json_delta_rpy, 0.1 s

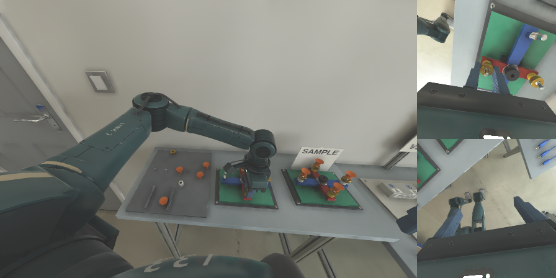R 331 -279 258, 0 0 -100, 0 -100 0, 110. L 420 26 68, 0 0 -100, 92 40 0, 26. Base. Camera 108 36 506, 72 33 -61, 42 -91 0

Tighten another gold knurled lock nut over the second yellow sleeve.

{"left": {"rotation": {"roll": 0.0, "pitch": 0.0, "yaw": 12.5}, "grip": 0.33}}
